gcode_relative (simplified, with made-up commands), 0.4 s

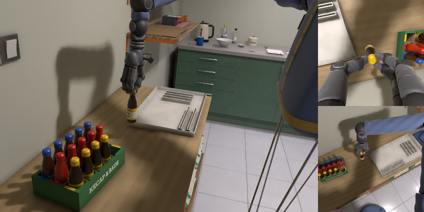R 732 -198 240, 2 7 -100, 19 98 8, 13, tips 0 -17 176, 15 19 177, -15 18 178. Base. Camera 288 879 663, 26 -88 -39, -95 -31 7

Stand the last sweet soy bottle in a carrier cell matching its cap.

G91 G1 X-7.3 Y95.2 Z0.4 A-0.1 B-0.1 C3.0 S0.0
